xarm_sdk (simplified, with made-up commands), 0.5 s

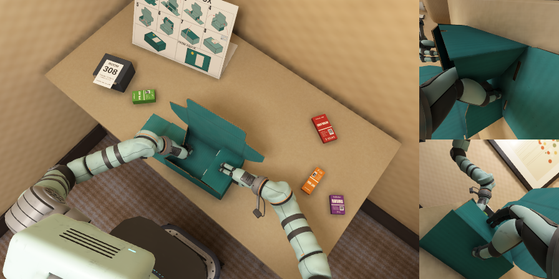R 441 -22 85, 0 54 -84, 0 84 54, 56, tips 13 5 105, 18 74 105, 3 74 105. L 459 177 23, 64 15 -75, -3 99 17, 0, tips 22 -33 104, 17 -41 104, 4 -37 100. Base. Camera 175 -142 1144, 30 22 -93, 57 -82 -1
right.set_servo_cartesian([440.6, -22.3, 85.3, 147.6, 0.1, 179.7])
right.set_gripper_position(595)
right.move_thumb(12.6, 5.0, 104.7)
right.move_index(17.9, 74.1, 105.3)
right.move_middle(3.3, 73.7, 105.2)
left.set_servo_cartesian([459.2, 177.1, 22.8, 167.5, 39.8, 173.7])
left.set_gripper_position(0)
left.move_thumb(21.7, -32.8, 104.4)
left.move_index(16.6, -41.2, 104.0)
left.move_middle(3.9, -37.0, 100.4)
base.move(0.0, 0.0, 0.0)

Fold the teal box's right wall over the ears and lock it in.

right.set_servo_cartesian([441.0, -21.8, 84.4, 147.8, 0.1, 179.7])
right.set_gripper_position(583)
right.move_thumb(12.7, 5.3, 104.9)
right.move_index(17.9, 74.0, 105.3)
right.move_middle(3.2, 73.6, 105.4)
left.set_servo_cartesian([460.5, 176.6, 24.1, 168.4, 37.2, 174.9])
left.move_thumb(17.4, -58.6, 92.1)
left.move_index(16.4, -27.9, 97.2)
left.move_middle(4.9, -24.5, 89.9)
base.move(-0.1, 0.1, 0.0)
